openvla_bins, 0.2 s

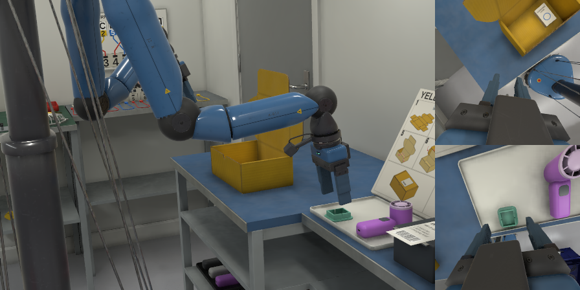R 277 114 1477, 21 94 27, 29 21 -93, 78. L -91 -132 1961, 44 88 17, -45 38 -81, 35. Base. Camera 534, -6 -97 -23

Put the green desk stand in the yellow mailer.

133 148 133 128 128 128 212 128 128 128 128 128 128 95 128 128 128
